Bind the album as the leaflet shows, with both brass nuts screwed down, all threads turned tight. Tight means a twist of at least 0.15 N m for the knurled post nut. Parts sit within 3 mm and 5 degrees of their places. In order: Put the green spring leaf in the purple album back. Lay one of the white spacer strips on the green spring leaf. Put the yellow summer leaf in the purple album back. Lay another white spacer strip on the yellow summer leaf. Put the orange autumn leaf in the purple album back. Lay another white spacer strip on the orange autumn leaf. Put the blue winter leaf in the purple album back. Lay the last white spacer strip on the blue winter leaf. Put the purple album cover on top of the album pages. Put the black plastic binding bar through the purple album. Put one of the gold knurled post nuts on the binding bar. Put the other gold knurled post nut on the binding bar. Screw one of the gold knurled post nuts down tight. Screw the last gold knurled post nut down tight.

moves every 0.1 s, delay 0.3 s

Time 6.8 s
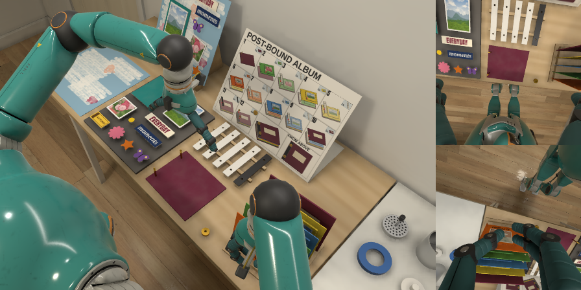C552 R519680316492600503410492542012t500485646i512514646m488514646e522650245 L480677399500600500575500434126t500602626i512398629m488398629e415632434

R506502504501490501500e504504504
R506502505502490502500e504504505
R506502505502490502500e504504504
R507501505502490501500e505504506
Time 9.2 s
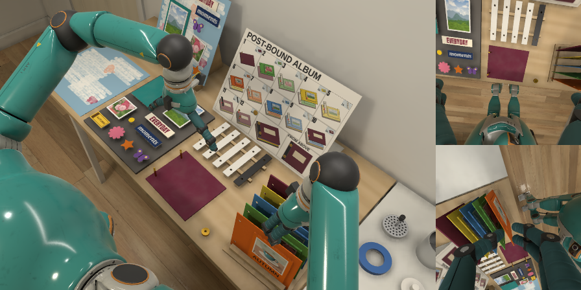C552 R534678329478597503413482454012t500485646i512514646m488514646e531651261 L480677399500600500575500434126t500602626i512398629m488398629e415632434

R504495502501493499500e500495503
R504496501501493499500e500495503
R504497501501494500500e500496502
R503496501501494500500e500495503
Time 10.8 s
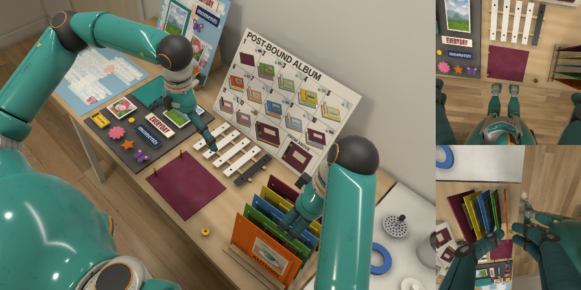C552 R540673331478597502434486426012t500485646i512514646m488514646e531643265 L480677399500600500575500434126t500602626i512398629m488398629e415632434

R501500500
hold
hold
R500501500 Lt500499501i500501501m500501501
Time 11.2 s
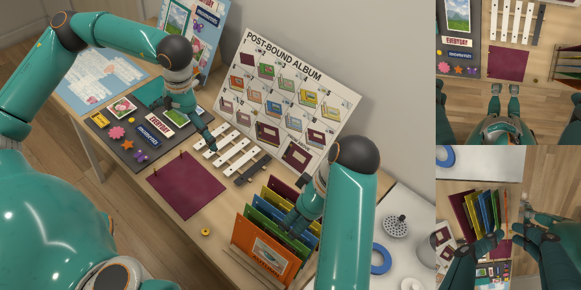C552 R541672331478597502435486425012t500485646i512514646m488514646e531643265 L480677399500600500575500434126t500602626i512398629m488398629e415632434

R502506501 L498501502500498500500t500495505i500506504m500506504
R505514503 L496502506500496499500t500495504
R509524506 L494504511500493499500t500495504i500505503m500505503
R512532509 L491506514499491499500i500499500m500499500
R511534508501500499500 L488508518499488498500t500492506i500504503m500504503
R509531507 L486508521499486498500t500498502i500503501m500503501
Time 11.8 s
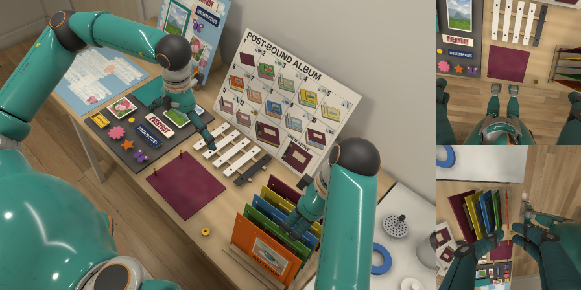C552 R542677332477597502435486425012t500485646i512514646m488514646e532644265 L478677400501600500578499437126t500598629i512403632m488403632e413632436

R506521504 L486508521499485498500t500492505i500506504m500506504
R503512502 L486509521499486498500t500501499i500500499m500500499
L486509521499486498500t500502499i500500499m500500499
R500501500 L486509521499485498500i500499499m500499499
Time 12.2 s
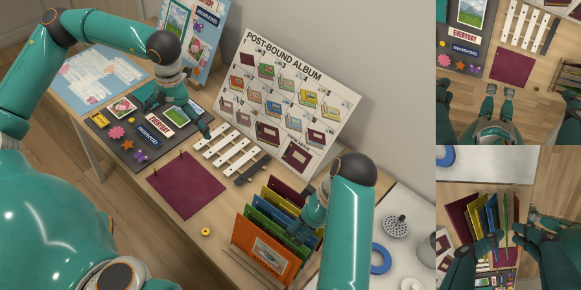C552 R546691335478598502435487425012t500485646i512514646m488514646e533647266 L473681409504600499588496453126t500593633i512407634m488407634e404635442

R500500500 L486508521500485497500
L485509522500486498500
L486509521499486498500e475502506
L486509521499485498500
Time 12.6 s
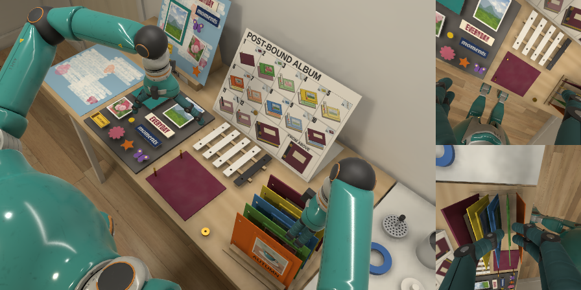C552 R547693335478598502435487425012t500485646i512514646m488514646e533647265 L467685418508600499596492474126t500594633i512407634m488407634e393637447

L486508521499485498500
L486508521499486498500
L486509521499486498500
L486509521500485497500
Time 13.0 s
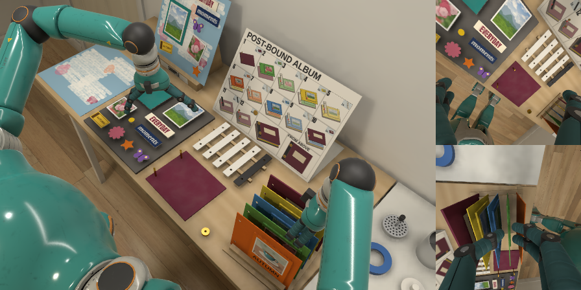C552 R547693335478598502435487425012t500485646i512514646m488514646e533647265 L461689427511599500599489496126t500594633i512407634m488407634e382639449

L486509522500485497500
L486508521499486498500
L486509521499486498500
L486509521499485498500
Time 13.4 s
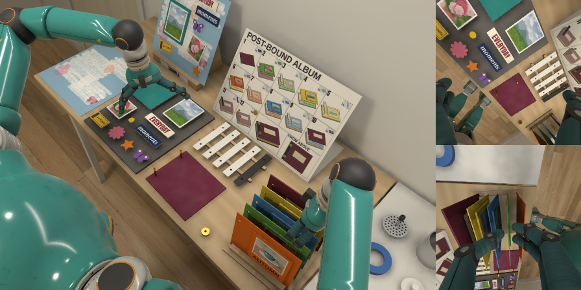C552 R547693335478598502435487425012t500485646i512514646m488514646e533647265 L454693437515599502597485519126t500594633i512407634m488407634e372641451

L488507519499487498500
L490506516499489498500
L493505511500492499500
L495503507500495500500e494499499
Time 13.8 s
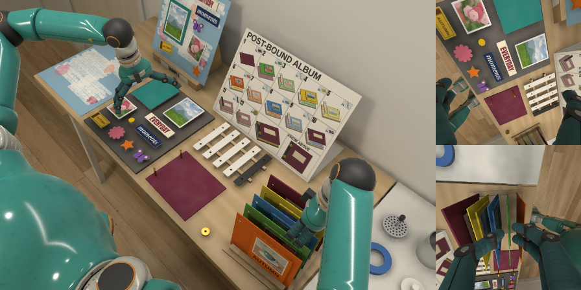C552 R547693335478598502435487425012t500485646i512514646m488514646e533647265 L448696446518598504590482540126t500594633i512407634m488407634e363644451

Le497497499
hold
hold
hold
